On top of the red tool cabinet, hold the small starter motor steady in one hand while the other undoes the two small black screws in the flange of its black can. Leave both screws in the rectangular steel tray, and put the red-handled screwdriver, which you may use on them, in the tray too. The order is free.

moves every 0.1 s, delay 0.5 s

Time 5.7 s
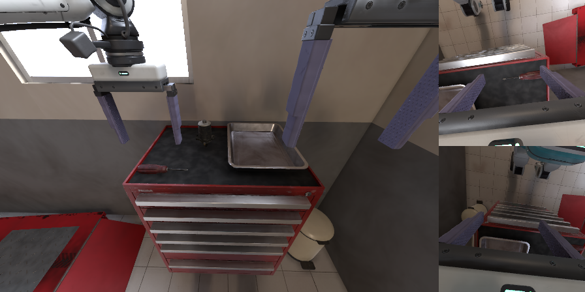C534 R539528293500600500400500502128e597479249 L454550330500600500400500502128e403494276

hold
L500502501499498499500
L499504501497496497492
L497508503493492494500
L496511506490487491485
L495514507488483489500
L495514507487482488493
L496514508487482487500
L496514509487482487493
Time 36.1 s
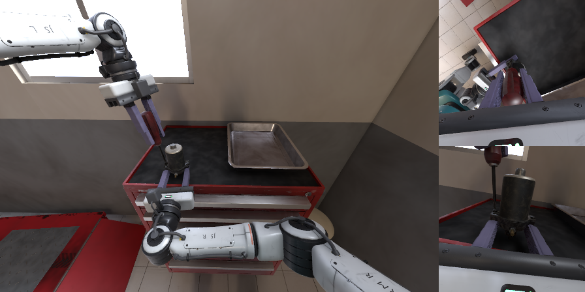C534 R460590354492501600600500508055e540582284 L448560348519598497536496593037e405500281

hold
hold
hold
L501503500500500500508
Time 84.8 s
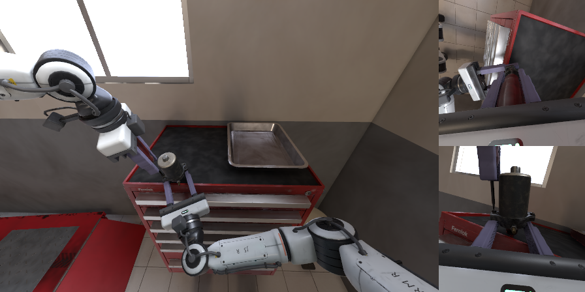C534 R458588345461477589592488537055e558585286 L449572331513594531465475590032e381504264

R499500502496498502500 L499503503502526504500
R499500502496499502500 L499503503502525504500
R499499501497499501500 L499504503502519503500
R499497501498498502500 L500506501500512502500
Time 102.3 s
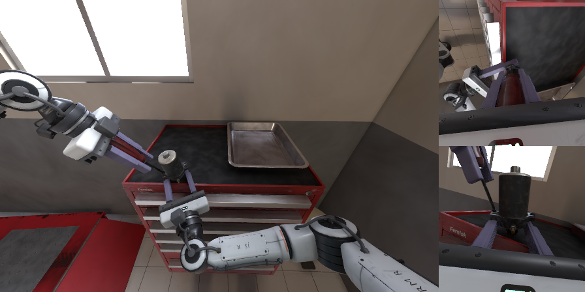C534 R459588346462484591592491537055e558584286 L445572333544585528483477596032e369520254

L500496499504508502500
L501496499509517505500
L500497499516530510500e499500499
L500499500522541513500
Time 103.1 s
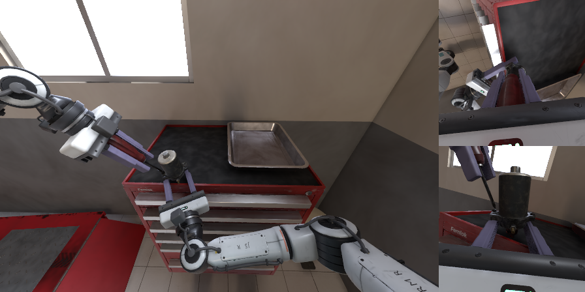C534 R458588346461485591592491538055e558584286 L445571332545585528511464593032e369520255

L500499500524546515500
L500499501524546515500
R500501501 L500500501524546515500
L500500500524546515500e499502500
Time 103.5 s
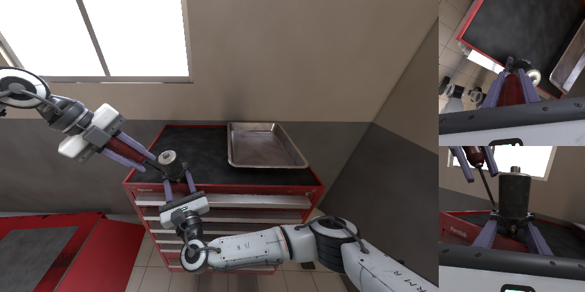C534 R459589346462485591592491537055e558584286 L445571332545585528572447545032e369523255

L500500500524546515500
L500500500524546515500
L500500500524546515500
L500500500525546515500e500502500
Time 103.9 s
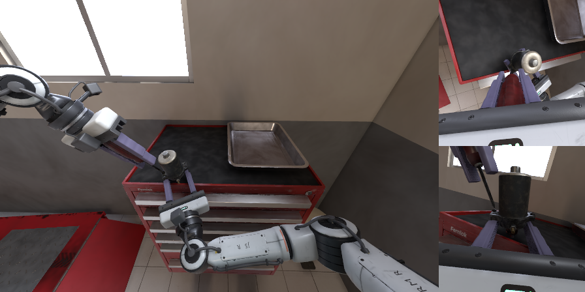C534 R458588346462485591592491537055e558584286 L445571333544585528588464469032e369524256

L500500500524546515500
L500499500524546515500
L499500500524546515500
L499500500524546516500e499501499
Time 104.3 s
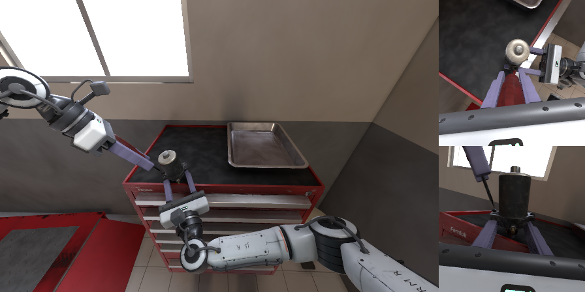C534 R458589346462485591592491537055e558584286 L445571332544585528548504412032e368526256

L500500500524546516500
L501499500524546515500
L500500501524546515500
L500501501523543514500
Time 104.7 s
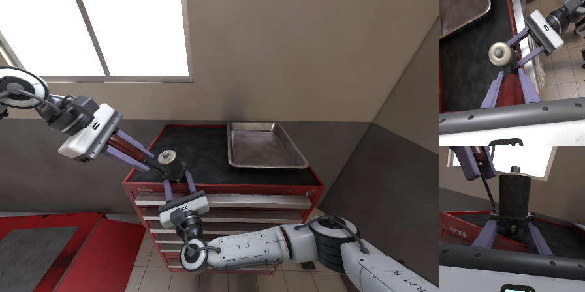C534 R458588346462485591592491537055e558584286 L445571332545585528477542412032e368527256

L500502501514527509500
L500504500
R500498500500499501500 L501506500500501501500e501497501
R499496499500499502500 L501507500497497500500
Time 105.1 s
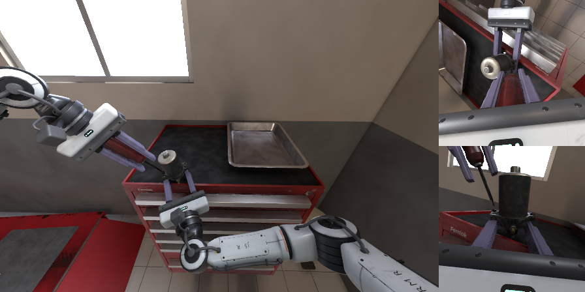C534 R458588346462485591592491537055e558584286 L445571332545585528421552468032e368528257

R499495499 L500506500489480495500
R498495500501500502500 L500506500479461489500
R498495500 L500506500475452486500
L500506500474451486500e502495502
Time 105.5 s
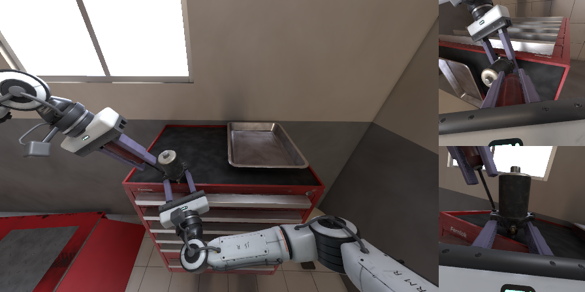C534 R459588346461485591592491538055e558584286 L445572333545585528412548495032e368529257

L500507500474451485500e502494501
L500507499473451485500
L500507499473451485500
L500507499473451486500
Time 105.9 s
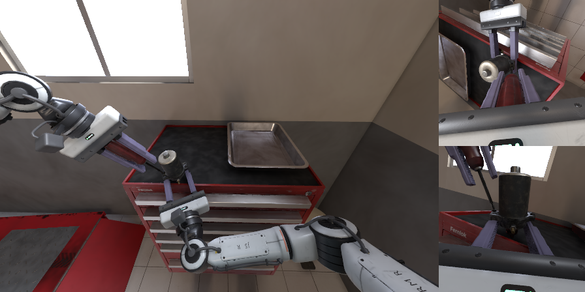C534 R459588346462484591592491537055e558584286 L445572333544585529435552445032e368529257

L500507499474451486500
L500507499473451486500e502494502
L500507499473451485500e502493501
L500507499473451486500e502495502
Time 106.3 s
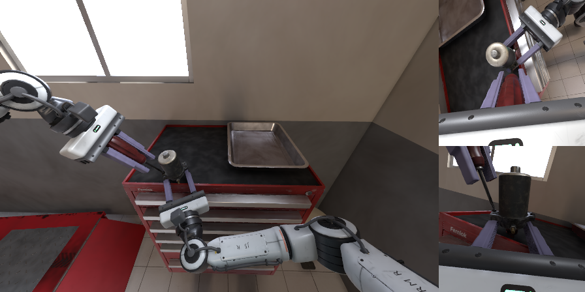C534 R458588346462484591592491537055e558584286 L445572333545585529504530405032e368527256

L501507498473452486500e502495502
L501507499473451485500
L501507498473451485500
L501507498474451486500
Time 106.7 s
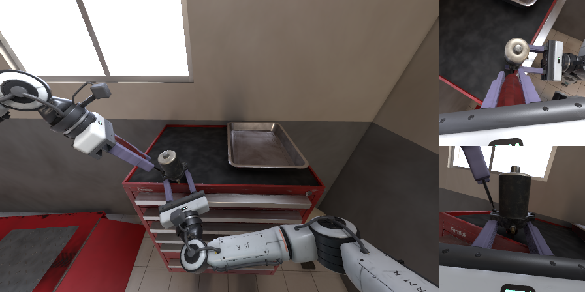C534 R458588346462484591592491537055e558584286 L445572333544585529571487430032e368525256

L501506499473452486500
L501506499473452485500e502493501
L501506499473451485500e502492500
L501506498474451485500e502494500
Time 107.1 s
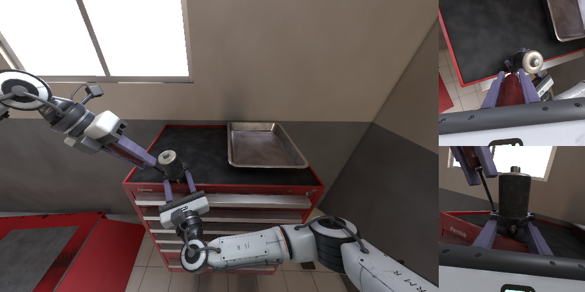C534 R458588346461484591592491538055e558584286 L445572333544585528588453504032e369524255

L501506498474451485500
L501506499475455486500
L501506499483472492500
L501506499493489498500
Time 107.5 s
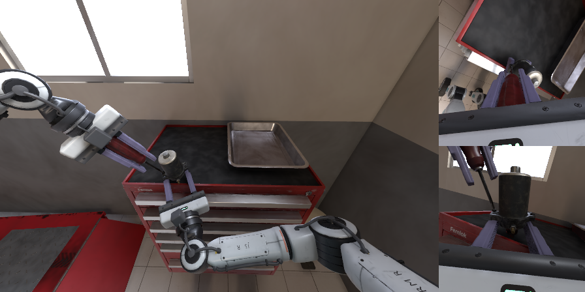C534 R459588346461484591592491538055e558584286 L445572333544585528545452575032e369521255

hold
hold
R499498500499500501500 L501502499499500500500
R500501500499500500500 L501497499500502500500
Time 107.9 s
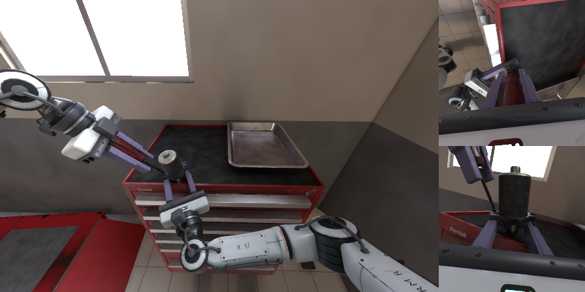C534 R459588346462484591592491537055e558584286 L445572333544585528484476596032e369520255

L501496499504508502500
L501496499509517505500
L500497499516530509500
L499498500521540513500e499502500
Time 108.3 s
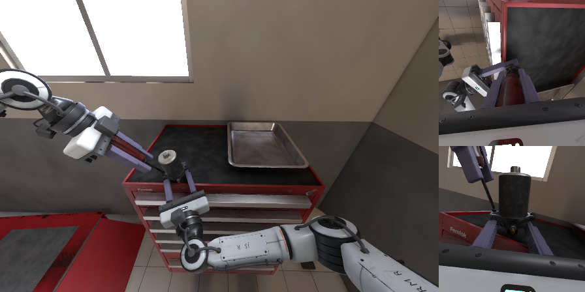C534 R458588346462484591592491537055e558584286 L445572333544585528482477596032e369520254

L499499500523544514500
L500500500523545515500
L500501499524545515500
L500500500524545515500
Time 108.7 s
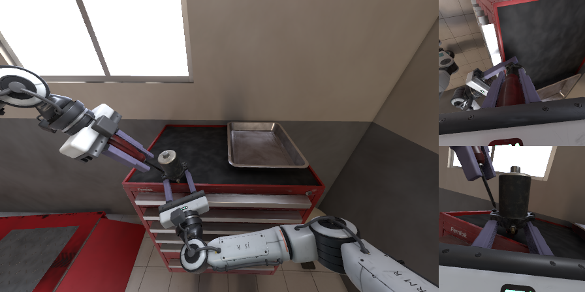C534 R458588346461485591592491538055e558584286 L445570332545585528510464593032e369521255

L500499500524545515500e500501500
L500499500524545515500
L500499500524545515500
L500500500523545515500
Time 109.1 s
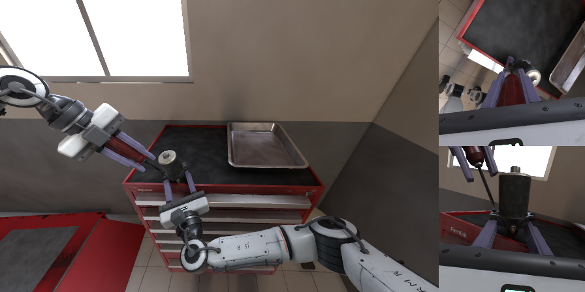C534 R458589346462485591592491538055e558584286 L445571332545585528571448547032e369523255

L500500500523545515500
L500500500523545515500e500500500
L500500500523545515500
L501499501524545514500
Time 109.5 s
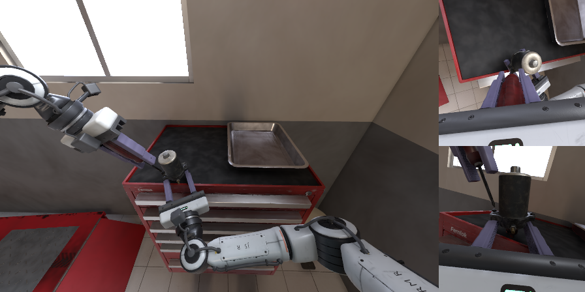C534 R458588346462485591592491538055e558584286 L445570332544585529589463472032e369524256

L500500500524545514500
L499500500524545515500
L500500500523545516500e500501501
L501500500523545515500
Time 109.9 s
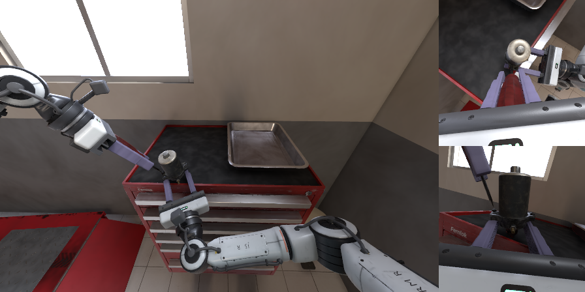C534 R458588346462485591592491537055e558584286 L445570332544585528552502414032e369525256

L500499500523546515500
L499500500524545515500
L500500501524545515500e500500500
L500500501524545515500
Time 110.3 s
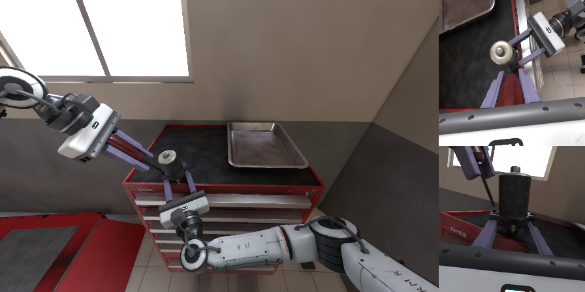C534 R459588346462485591592491537055e558584286 L445570332544585529483539410032e368527256

L501500500524545515500
L500501500522542514500
L500502501513526509500
L500503501504509504500
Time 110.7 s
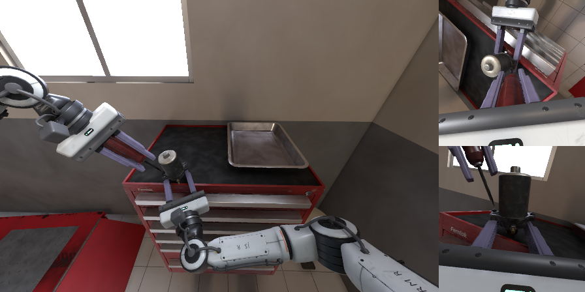C534 R459588346462485591592491537055e558584286 L445570332545585529425553461032e368528256

R500498500 L500506500
R499496500500499501500 L500507500498497500500
R498495500501499502500 L500505500489480494500
L500505500479461488500e501495500
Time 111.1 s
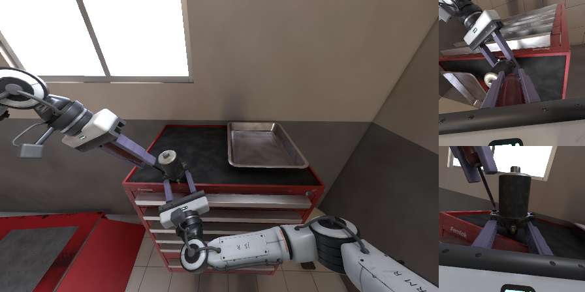C534 R459588346462485591592491537055e558584286 L445571333545585528411539523032e368529257

L500505500475453486500
R499496499 L500505499474451486500
L500505500474451485500
L500506500474451485500
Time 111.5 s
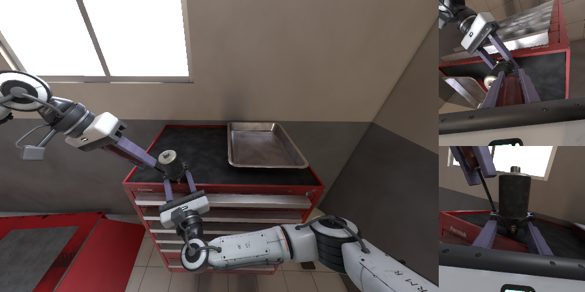C534 R459588346461485591592491538055e558584286 L445572333545585528411543511032e368530257

L500506500474451485500e501494500
L500506500474451486500
L500506499473451486500
L500506499473451485500
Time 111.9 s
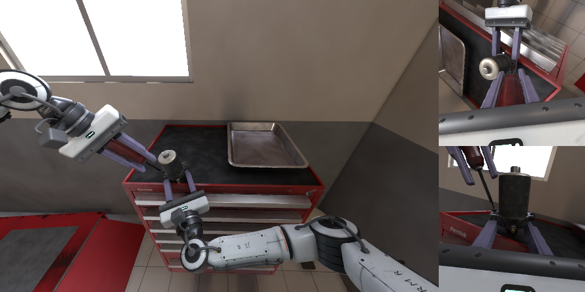C534 R458588346461484591592491538055e558584286 L445572333544585529442551437032e368528257

L500506499474451485500
L500506499474451486500e502493501
L500506499473451486500
L500506499473451485500
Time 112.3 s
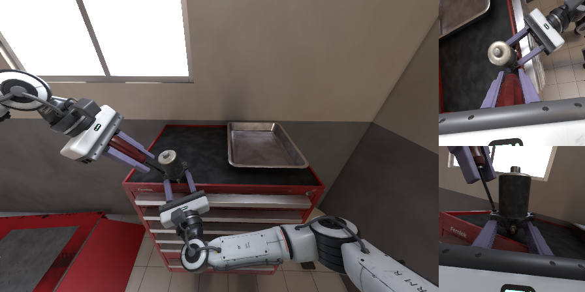C534 R458588346461484591592491538055e558584286 L445572333544585528514525404032e368526256

L500506499474451485500
L500506499474451486500
L501505499473451486500e502492501
L501505499473451485500
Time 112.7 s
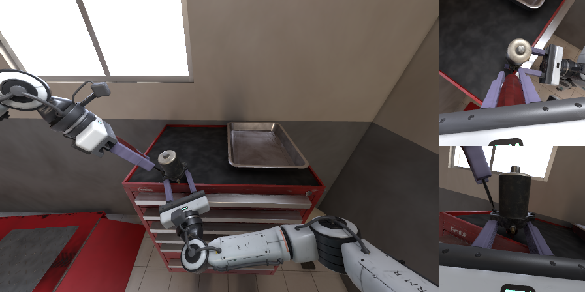C534 R458588346461484591592491538055e558584286 L445572333544585528576481438032e369525256

L501505498474451485500
L501506498474451485500
L501505499473452485500
L501505499475455486500e503493502
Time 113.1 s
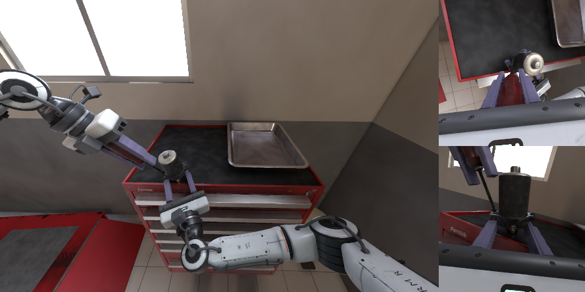C534 R458588346461484591592491538055e558584286 L445572333544585528586451515032e369523255

L501505499484472492500
L501505498493490498500
hold
hold
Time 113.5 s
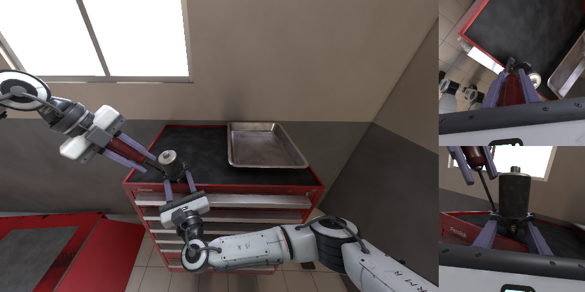C534 R459588346461484591592491538055e559584286 L445572333544585528536454581032e369522255

R499499500500500500500 L501501499499500500500
R500501500499500500500 L501497499501501499500
R501502501499501500500 L500496499504508502500
L501496499509517505500
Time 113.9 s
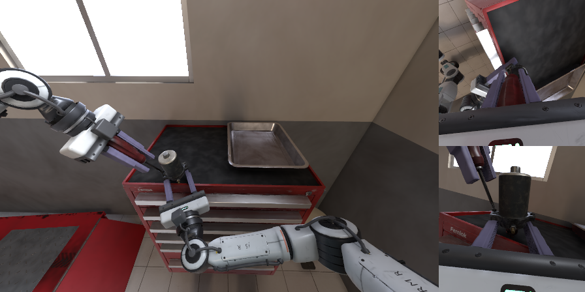C534 R459588346461484591592491538055e559584286 L445572333544585528511464593032e369521255

L501497499516530510500
L499499499522541514500
L499499500524546515500
L500499500524547515500e500502501
L500500500524546515500
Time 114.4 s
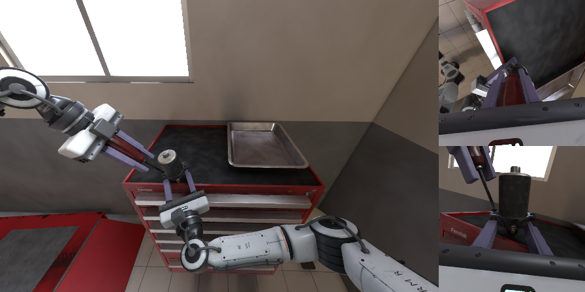C534 R458588346461484591592491538055e558584286 L445571332545585528520460590032e369521255

L500500500525546515500
L500500500525547515500
L500499500525547516500e500502501
L500499500524547516500
